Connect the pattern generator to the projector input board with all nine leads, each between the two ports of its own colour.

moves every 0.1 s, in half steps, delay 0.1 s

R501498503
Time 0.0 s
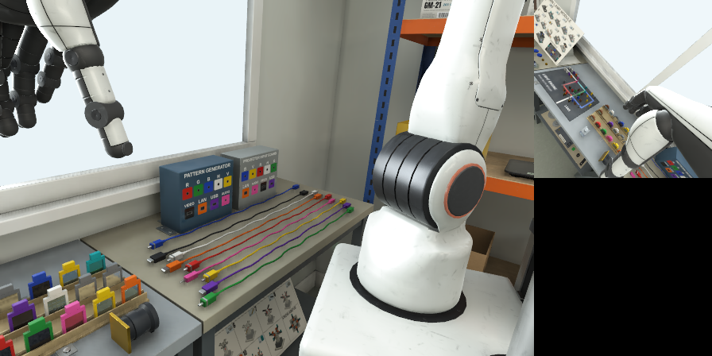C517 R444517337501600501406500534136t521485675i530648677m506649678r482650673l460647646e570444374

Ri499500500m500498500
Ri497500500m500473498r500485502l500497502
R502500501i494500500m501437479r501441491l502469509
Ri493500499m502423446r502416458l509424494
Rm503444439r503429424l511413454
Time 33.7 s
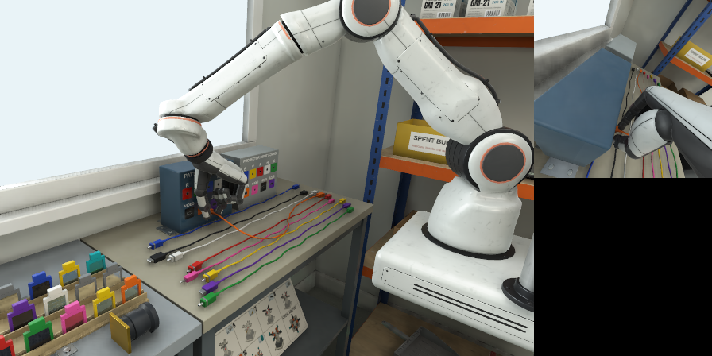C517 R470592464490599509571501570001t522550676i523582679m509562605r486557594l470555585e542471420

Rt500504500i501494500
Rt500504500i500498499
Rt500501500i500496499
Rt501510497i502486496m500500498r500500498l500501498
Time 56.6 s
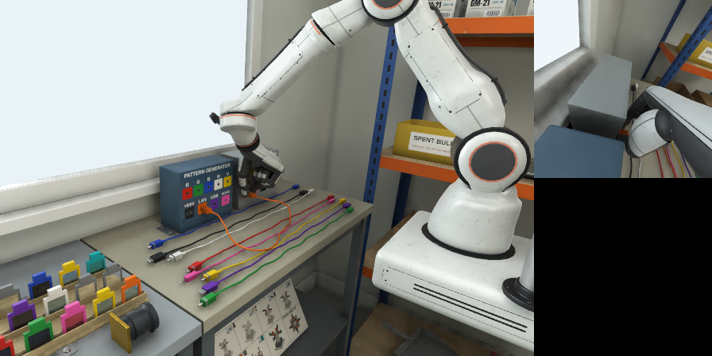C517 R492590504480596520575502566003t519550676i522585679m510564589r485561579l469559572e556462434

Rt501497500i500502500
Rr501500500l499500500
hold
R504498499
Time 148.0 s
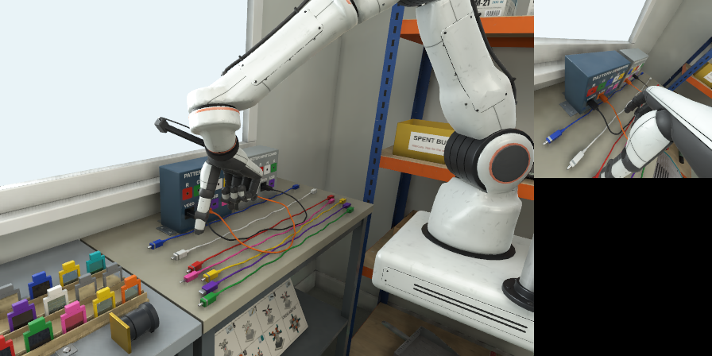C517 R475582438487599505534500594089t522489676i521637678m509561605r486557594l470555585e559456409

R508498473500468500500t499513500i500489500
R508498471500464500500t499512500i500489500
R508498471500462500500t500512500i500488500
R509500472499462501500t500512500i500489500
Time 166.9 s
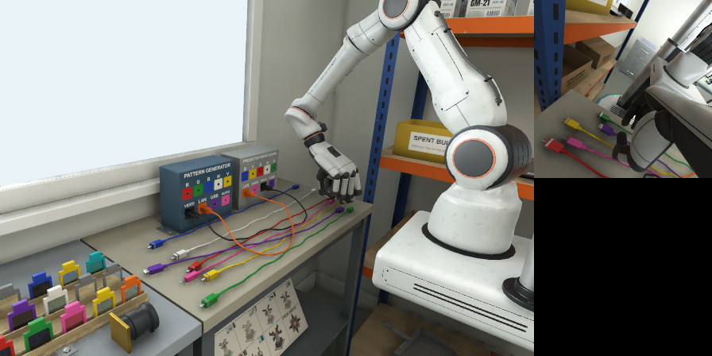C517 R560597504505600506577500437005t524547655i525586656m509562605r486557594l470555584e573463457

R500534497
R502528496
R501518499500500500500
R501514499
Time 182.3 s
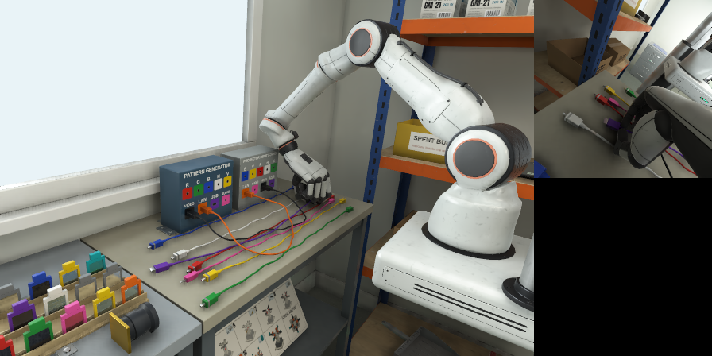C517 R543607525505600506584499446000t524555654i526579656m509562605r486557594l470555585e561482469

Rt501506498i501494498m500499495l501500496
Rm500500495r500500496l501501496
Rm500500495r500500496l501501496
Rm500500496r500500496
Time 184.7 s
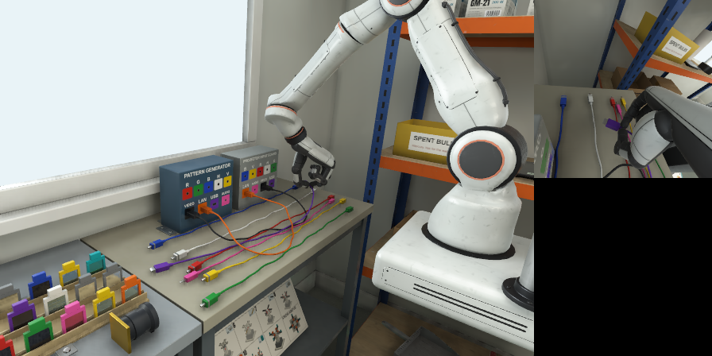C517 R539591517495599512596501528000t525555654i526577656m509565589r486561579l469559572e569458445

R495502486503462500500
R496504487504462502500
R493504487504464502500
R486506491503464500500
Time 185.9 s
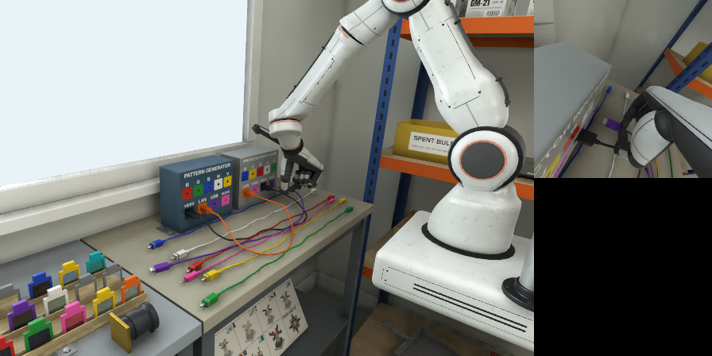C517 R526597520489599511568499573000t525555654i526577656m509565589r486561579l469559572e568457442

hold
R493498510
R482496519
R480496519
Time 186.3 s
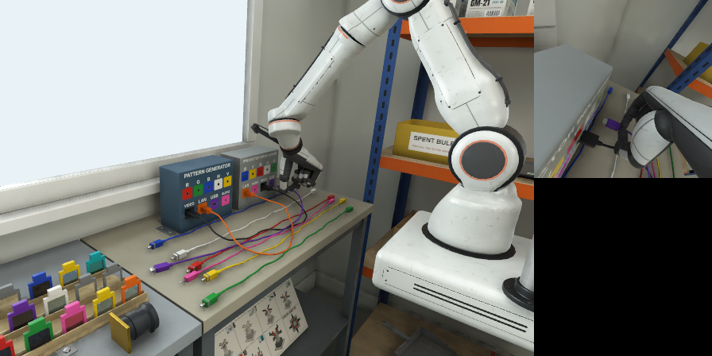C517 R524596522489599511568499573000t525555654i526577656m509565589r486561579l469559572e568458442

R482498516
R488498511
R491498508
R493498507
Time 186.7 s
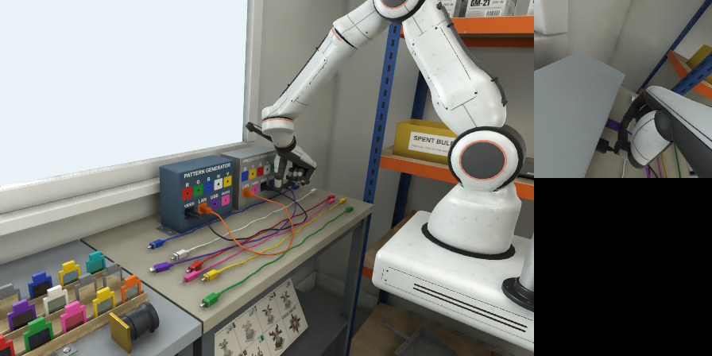C517 R520596525489599511568499573000t525555654i526577656m509565589r486561579l469559572e566460444

R494498505
hold
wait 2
R496498504
hold
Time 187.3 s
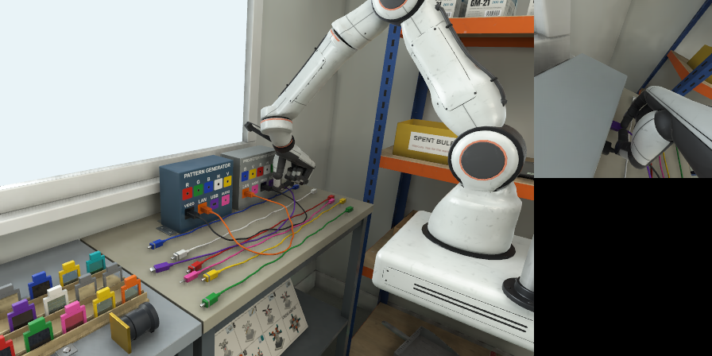C517 R520596526489599511568500573000t524556654i526577656m509565589r486561579l469559572e565460445

R494498503500502500500
hold
hold
hold
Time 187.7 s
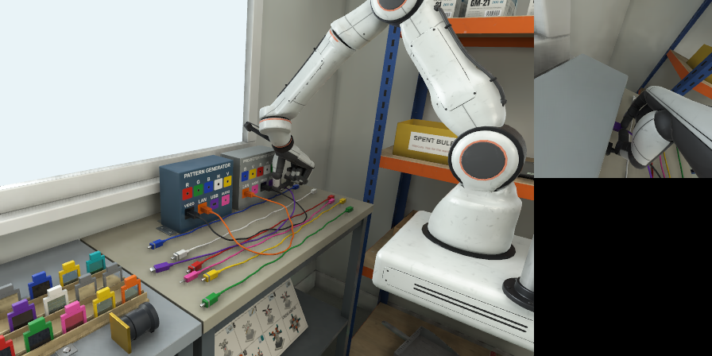C517 R519596526489599511569500572000t523556654i526577656m509565589r486561579l469559572e565461445

R496498504
R494498505500502500500
R493496507500504500500
R491496505
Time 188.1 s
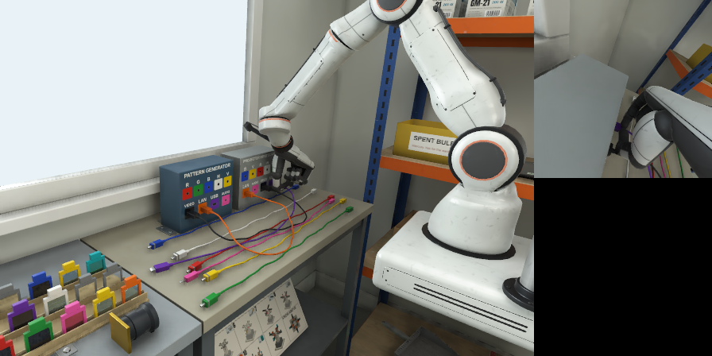C517 R519596526489599511570500571000t522556654i526577656m509565589r486561579l469559572e564461445

hold
R493498504501500501500
hold
R493496504500500500500
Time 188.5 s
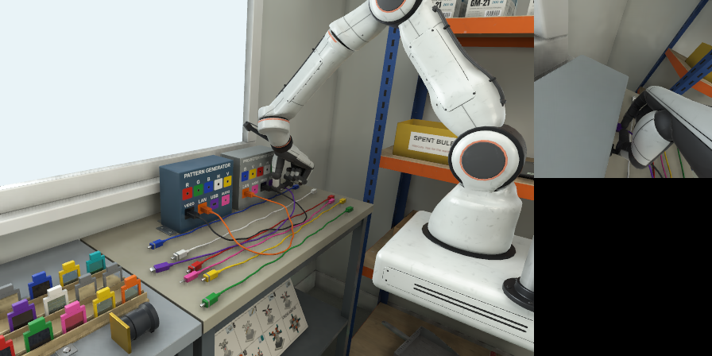C517 R519597526488599512571500570000t522556654i526577656m509565589r486561579l469559572e564461446

hold
hold
R493496507500502500500t503506497i501493497
R490496507500504500500t504510495i502490495m500499501r500500501l500500501
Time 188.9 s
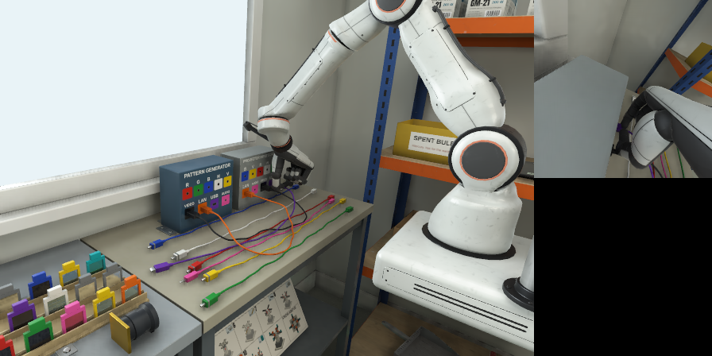C517 R519596526489599512572500570000t522556654i526577656m509565589r486561579l469559572e564461446

R488496508500504500500t504511495i502489494
Rr499500500
R488496508500500500500m500500499l501500500
hold
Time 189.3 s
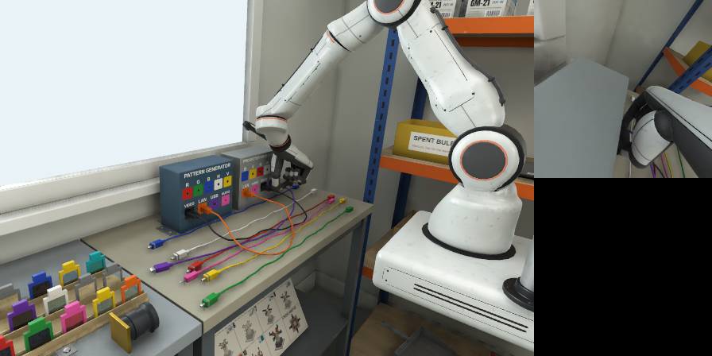C517 R519596527489599512573500568000t521557654i526577656m509564590r486561580l468559573e563462446

R490496507
hold
R490496507500500500500
R488496508500502500500
R487496507500504500500
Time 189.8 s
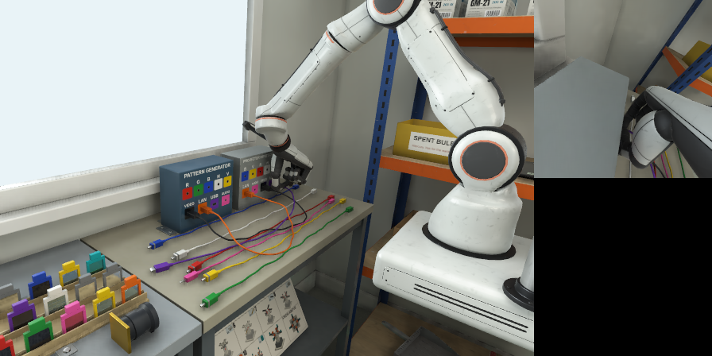C517 R518596527489599512574500567000t521557654i526577656m509564589r485561580l469559573e563462446

R486496508
R484496509500502500500
R484494509
hold
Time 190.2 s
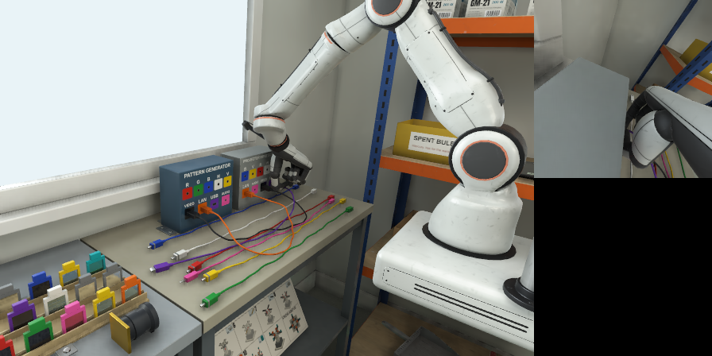C517 R518596527490599512576500565000t520558654i526578656m509564589r485561580l469559573e562463447

hold
R484496509500502500500
R483496511500504500500
R483496511500504500500
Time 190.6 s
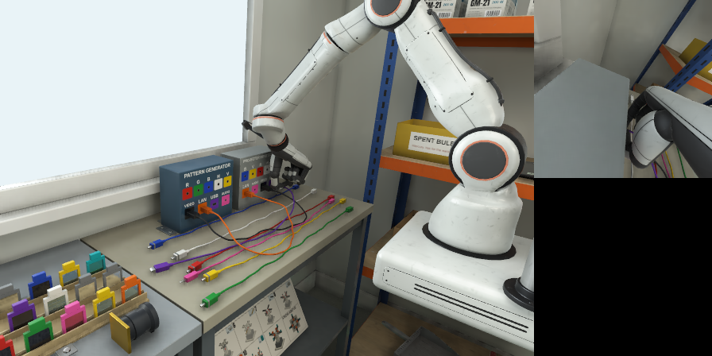C517 R518596527490599512577500563000t520558653i526578656m509564589r485561580l469559573e562463447

R481496512500504500500
hold
hold
R493498504
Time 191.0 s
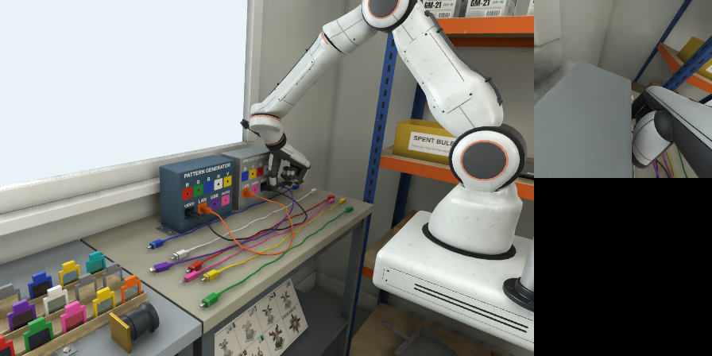C517 R517596528490599512579501561000t519558653i526578656m509564589r485561580l469559573e561464448

R497498500t506504497i501494496m500499504r500499502l501499502
R499498499t506494500i500504499m500499508r501496505l502496505
R499496499t505487502i499511500m499498513r500497512l501497510
R504484496t504486503i498512501m499499507r500498510
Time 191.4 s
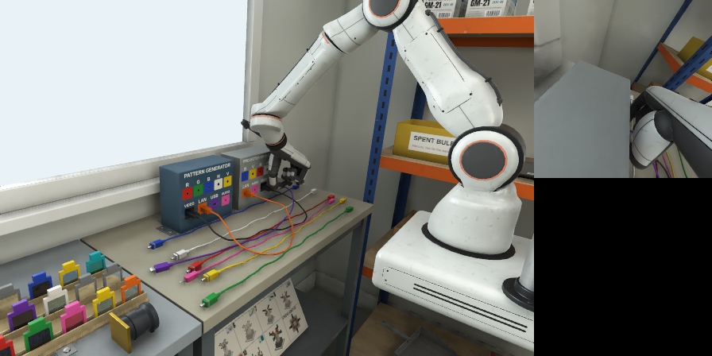C517 R517596527490599512579501562000t521556653i526579655m509562594r486558584l470556576e561464447

R509472489501500499500t504487503m500500503r500500507l500500506
R514456476501498499500t504491501i500502500m500500503r500500503
R514448459499492499500t501499500m500500503r500500502l501500502
R492462436499480499500t499502499i500499500m500500503
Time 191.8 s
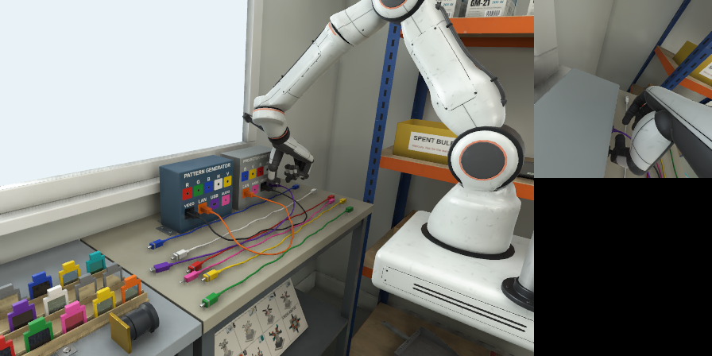C517 R519589523490599513578500563013t526541655i525590656m509561602r486557593l469556584e565460444

R463484417500470497500m500501503
R448496406500464497500
R447498408500464497500t500501500
R447500410499464499500m500500501
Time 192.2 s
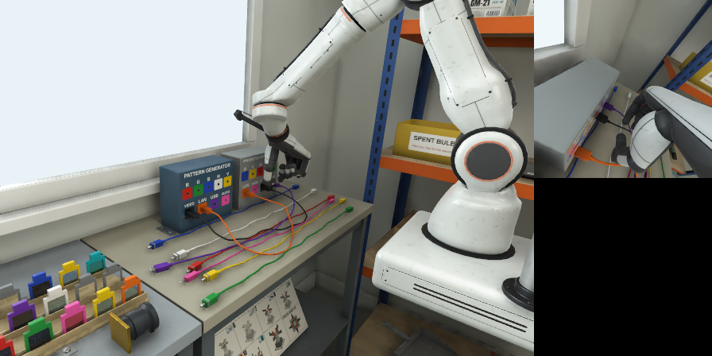C517 R511585505489599511561498579011t524544654i525589657m509562605r486557594l470556585e569454433

R448500412497464497500
R448498415497462497500
R448498418497462500500
R448498418497462500500
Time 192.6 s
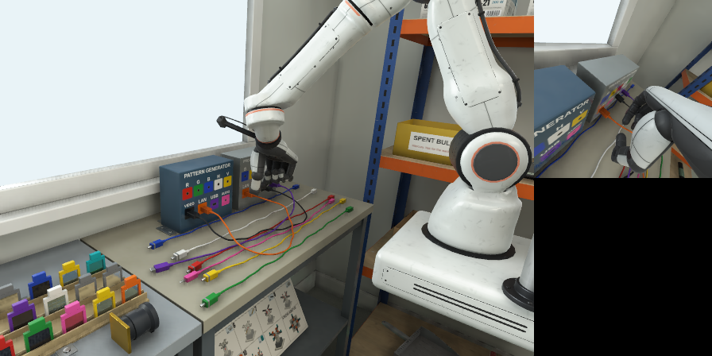C517 R499585486489599508537497593010t524544655i525589657m509562605r486557594l470556585e570452425

R446498419496462498500
R445498420496462498500
R445498420499462499500
R448496420499464499500
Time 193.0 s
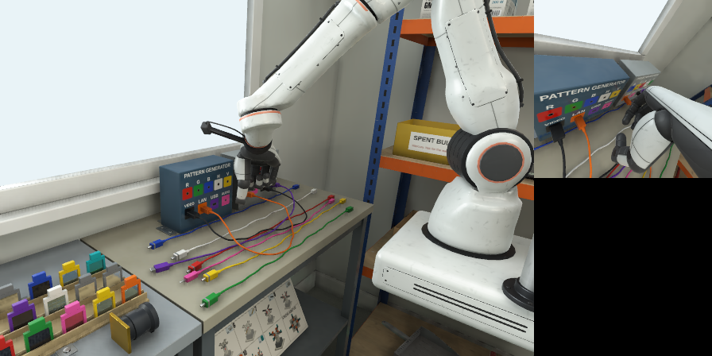C517 R487585468490599503509497600010t524544655i525589657m509562605r486557594l470556585e570451419

R446496419497462500500
R446498419497462500500
R445500417497462500500
R443506416496464498500
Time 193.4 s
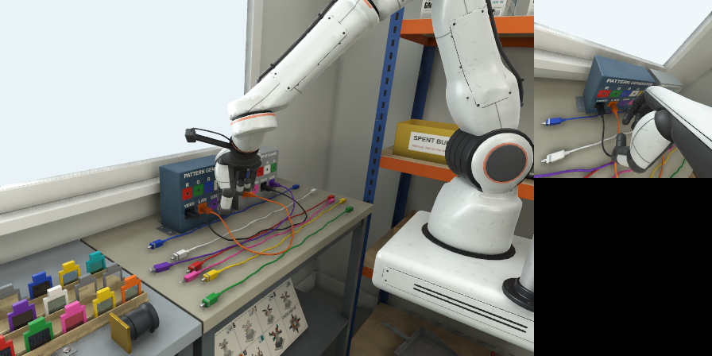C517 R475585450491600501480498598010t524544655i525589657m509562605r486557594l470556585e569451414

R442514415496466498500
R442522415497468500500
R445530417499470501500
R454532430499478501500
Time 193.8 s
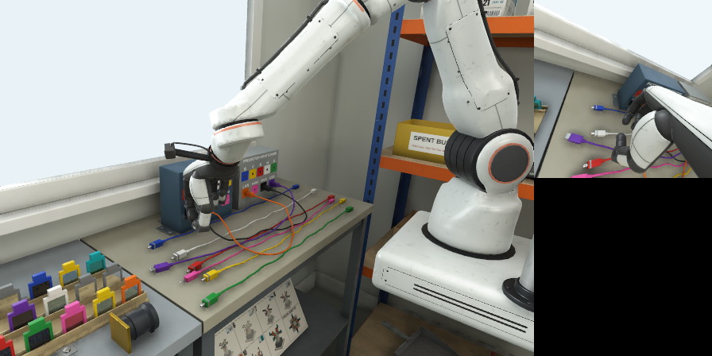C517 R462589430493600498456499590010t524544655i525589657m509562605r486557594l470556585e563454410

R464530444497484500500
R473524459497488500500
R484516474499492501500
R493506487
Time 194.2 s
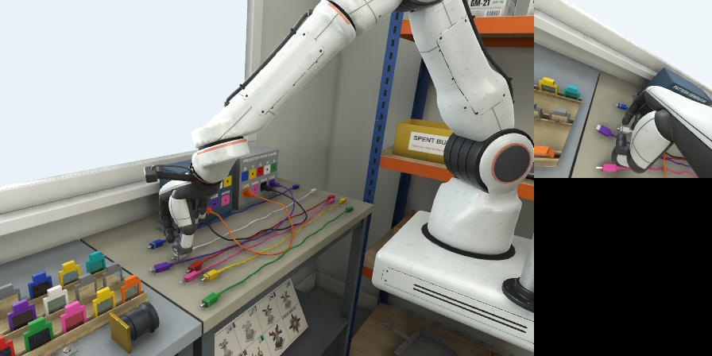C517 R454595419495600497446500584010t524544655i525589657m509562605r486557594l470556585e555459406

hold
hold
hold
hold
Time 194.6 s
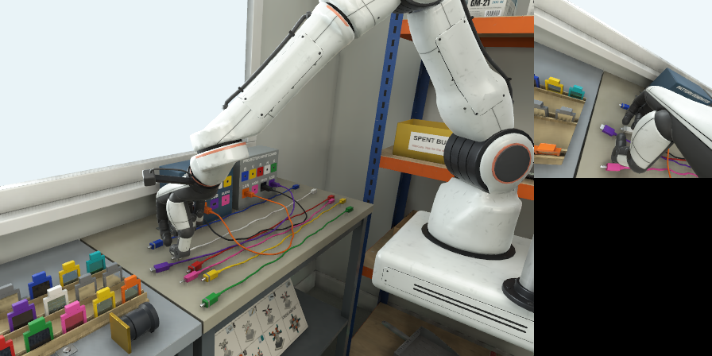C517 R454596418494600496446500584010t524544655i525589657m509562605r486557594l470556585e554460405

hold
R503498503
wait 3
R499514499500496500500
R494528500500490500500
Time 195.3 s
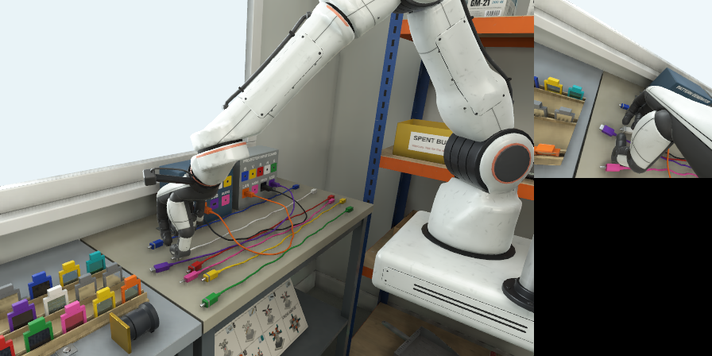C517 R454596418494600496445500584010t524544655i525589657m509562605r486557594l470556585e554460405

R494534500500490500500
R494532500499492501500
R499526499499494501500
R500518500
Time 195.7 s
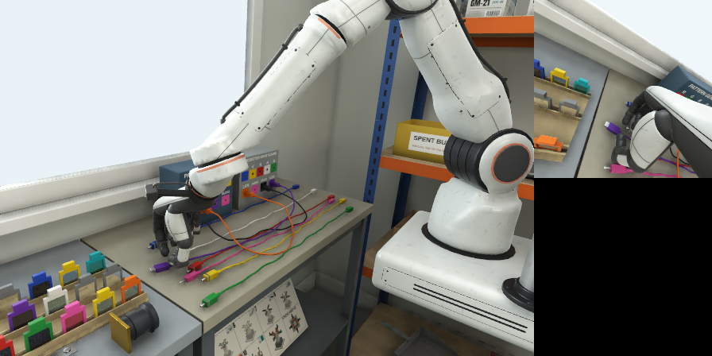C517 R452604418495600495440501580010t524544655i525589657m509562605r486557594l470556585e550464406

R506512503
R510510507
R511506506
R510504505
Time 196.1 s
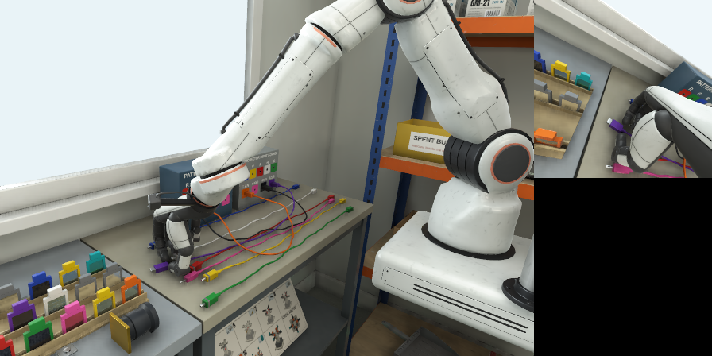C517 R453607418495600495439501579010t525544655i525589657m509562605r486557594l470556585e549464406

R508502503
R506502503
hold
hold
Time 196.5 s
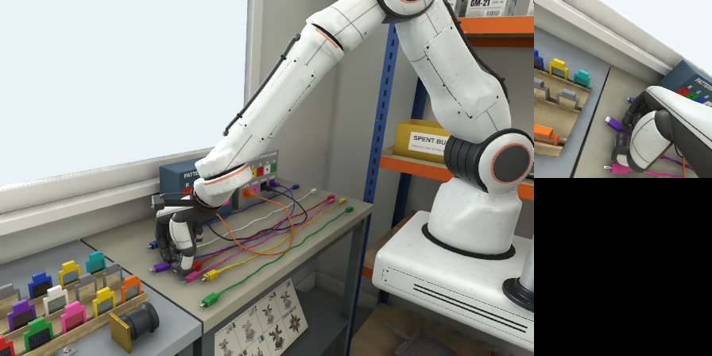C517 R454607419494600495439500579009t525545654i525589656m509562605r486557594l470556585e549464406

Rt499502501i500498501
Rt499504500i500496500
Rt500504500
Rt500504500i500495500
hold
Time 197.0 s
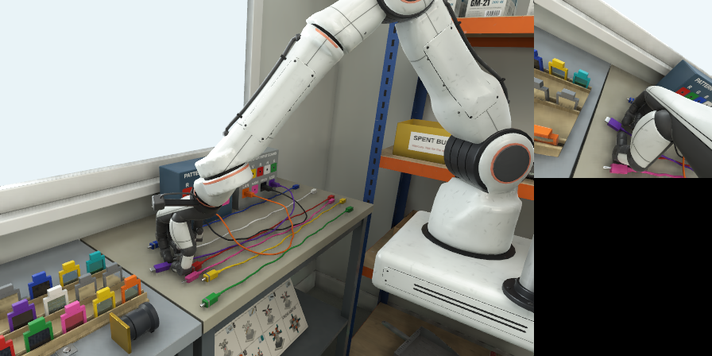C517 R454607419494600495439500579005t524548654i525586656m509562605r486557594l470556585e549464406

Rt500502500i500496500
Rt500502500i500496500
Rt500503500i500496500
Ri500496501
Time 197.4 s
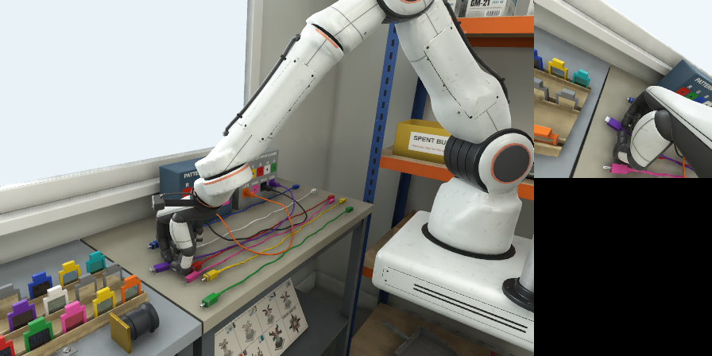C517 R454607419494600495439500579000t524551654i526582656m509562605r486557594l470556585e549464406

Rt500503501i500496501
Rt500504500i501496500
Rt500504500i501495500
Rt500499500i500499500
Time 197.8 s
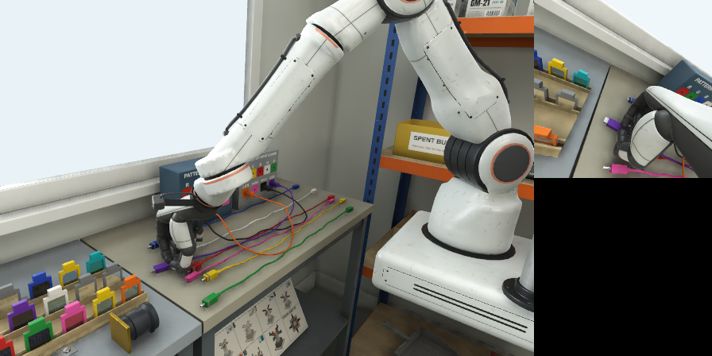C517 R454607419494600495439500579000t524554655i526578657m509562605r486557594l470556585e549464406

Rt500502499i500498499m500500499r500500499l500500499
Rt501505498i501495498m500500496r500500496l500500496
Rt501506497i501494497m500499495l501500496
Rm500500495r500500496l501501496
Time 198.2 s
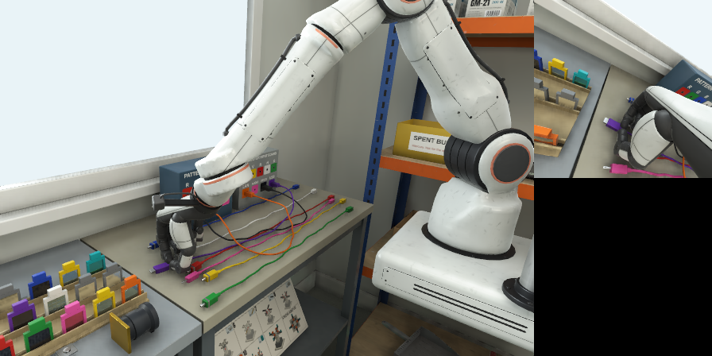C517 R454607419494600495439500579000t525555654i527576656m509562603r486557591l470556582e549464406

Rm500500495r500500496l501501496
Rm500500496r500500496
Rm500500496r500501496l501501497
Rm500500496r500501496l500501497
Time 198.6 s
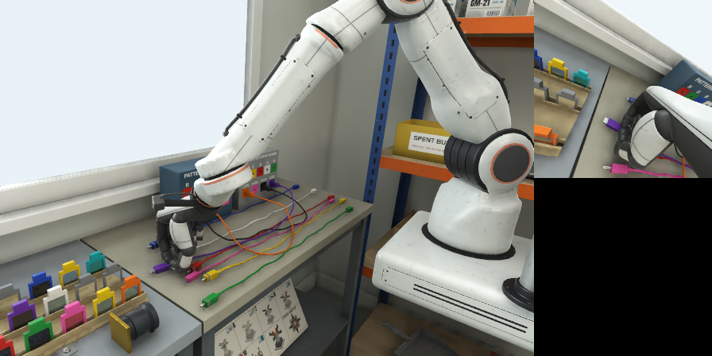C517 R454607419494600495439500579000t525555654i527576656m509562597r486557586l470557578e549464406

R503498500
R503486500m500500496r500501496l500501497
R503470500
R507456504501504501500m500501497r499501497l500501497
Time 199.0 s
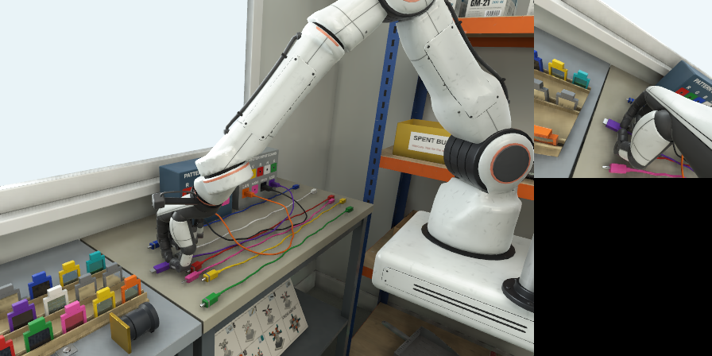C517 R454606419494600495439500579000t525555654i527576656m509562592r486558582l469558574e550464406

R514454512501512501500
R523464519499520501500m500502498r499502499
R530476527499528501500
R536482532501532501500
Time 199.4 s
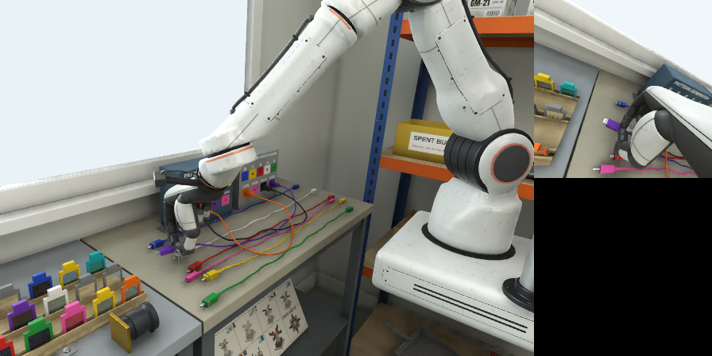C517 R458597423492600496451500587000t525555654i527576656m509564589r485560580l469559572e556459407

R538482535501536501500r500502499
R538484535500536500500
R538484535499536501500
R540484537501536501500
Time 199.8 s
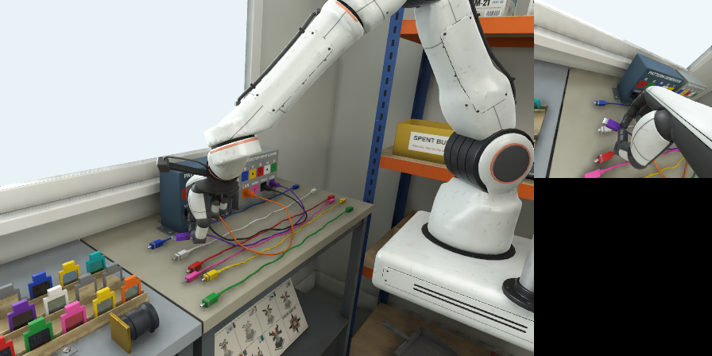C517 R465594430490599498473499596000t525555654i527576656m509564589r486561579l469559572e558457407

R540486537501538501500
R540488537501536501500
R541492538500536500500
R541494538500536500500
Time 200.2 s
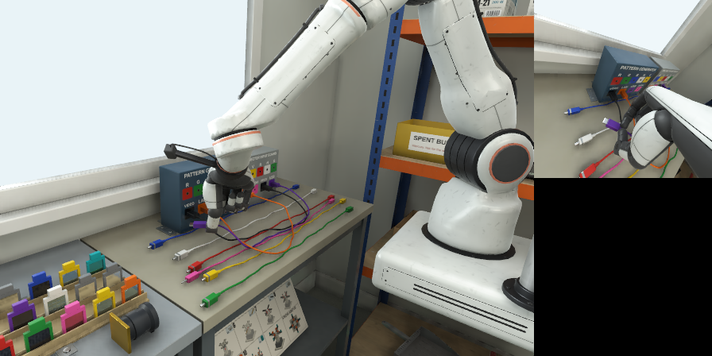C517 R473591438488599502501499600000t525555654i527576656m509564589r486561579l469559572e560456409

R541498541500536503500
R542500543501536501500
R545504543501536501500
R544506541501536501500
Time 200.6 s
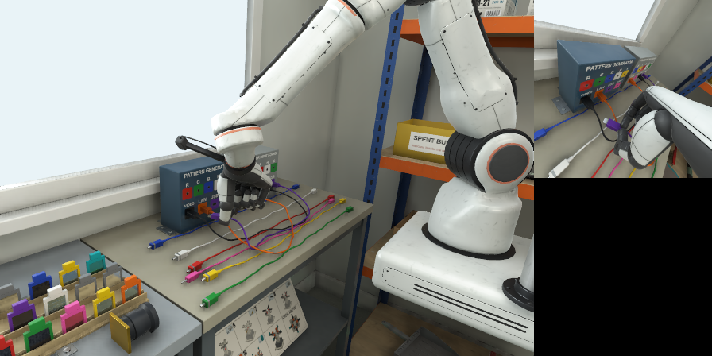C517 R482591447487599505528499596000t525555654i527576656m509564589r486561579l469559572e561456411

R544506544500536500500
R532510549499536501500
R519512556500534503500
R495516556501524501500
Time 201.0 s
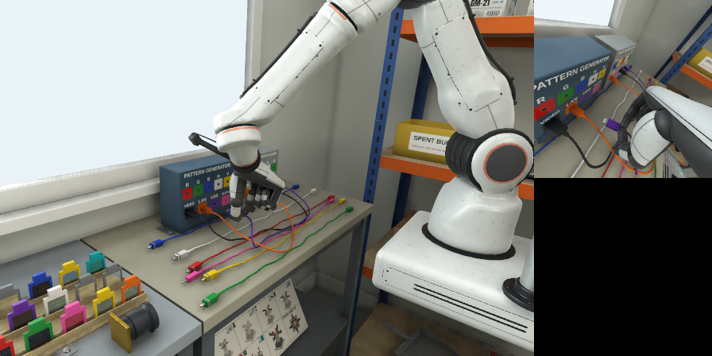C517 R490593458487599508554500584000t525555654i527576656m509564589r486561579l469559572e559457415

R476516553501514499500
R470512539
R477506522
R488502511
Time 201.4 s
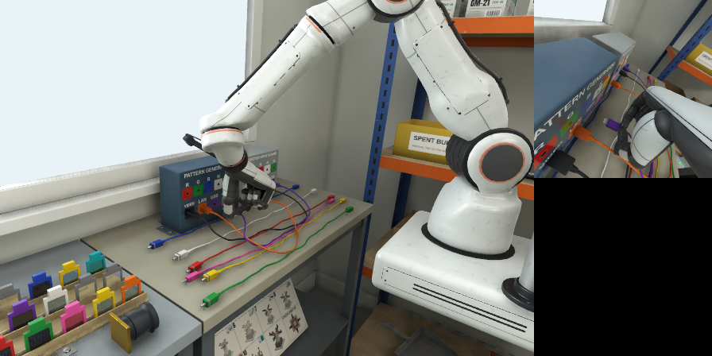C517 R485596468488599510561500579000t525555654i527576656m509564589r486561579l469559572e552462420

hold
hold
hold
hold
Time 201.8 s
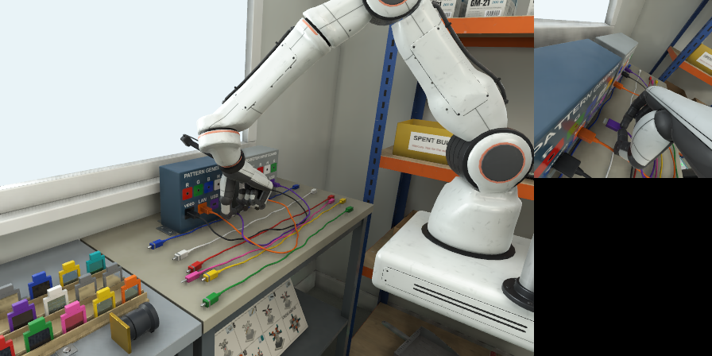C517 R484596469488599510561499579000t525555654i527576656m509564589r486561579l469559572e551463421

R491496508500502503500
R482494516500506503500
R481496518500506500500
R482496516
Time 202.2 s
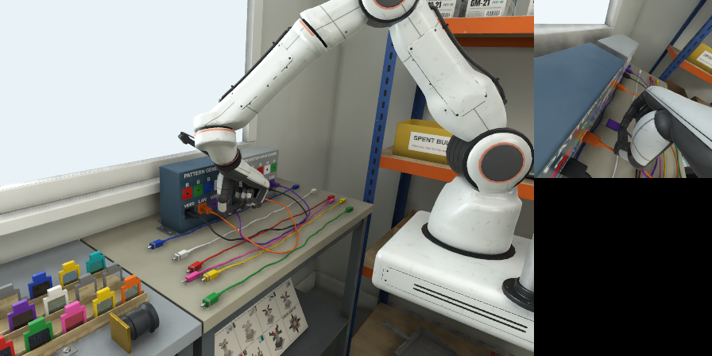C517 R481596471487599510563500577000t525555654i527576656m509564589r486561579l469559572e549464422

R487496512
R494498508
R496498507
R496498507
